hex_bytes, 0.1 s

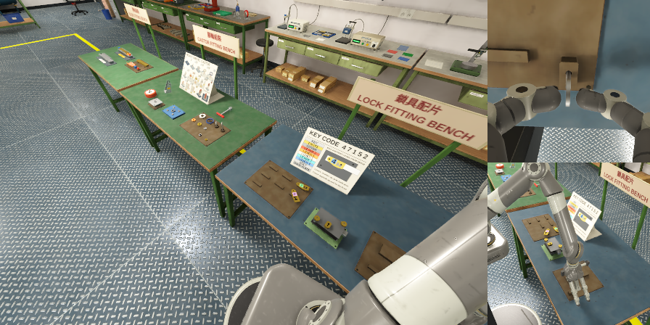R 666 831 19, 1 100 3, 71 1 -70, 14, tips 0 -20 158, 30 124 157, 0 18 160, -30 124 157. Base. Camera 903, 0 77 64, 100 0 0

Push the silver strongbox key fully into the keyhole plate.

7FE8028357F8806800E75800800800800800800800800800800800800800800800
